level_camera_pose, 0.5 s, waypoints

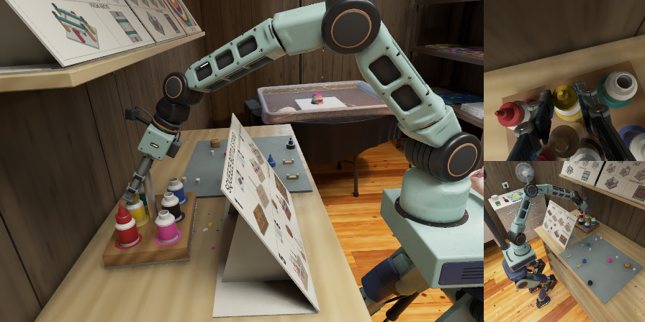R -292 362 697, -56 83 -2, -3 0 100, 31. Base. Camera 1342, -3 40 92, 100 7 0
R427590424444583498497500600031 B500500500

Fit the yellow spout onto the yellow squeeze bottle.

R427597424444583498497500600022
